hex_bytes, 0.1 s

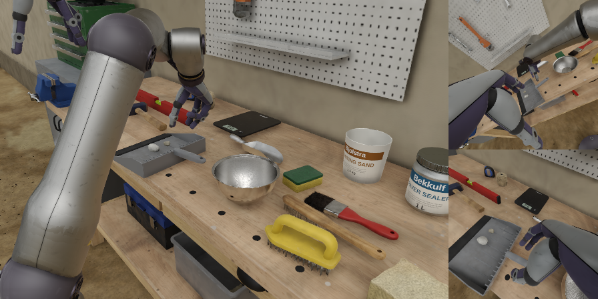R -118 365 919, -43 90 -1, 60 29 75, 53, tips 17 17 137, 26 87 138, 5 87 137, -11 30 88. L -353 119 735, 0 100 0, -68 0 -74, 106, tips 17 12 136, 28 -115 137, 5 -116 138, -18 -116 134. Camera 516, 0 44 90, 100 0 0

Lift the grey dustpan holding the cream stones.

7EF84B88D8228237F97D3800800800800800800800800800800800800800800800800800800000800800800800800800800800800800800800
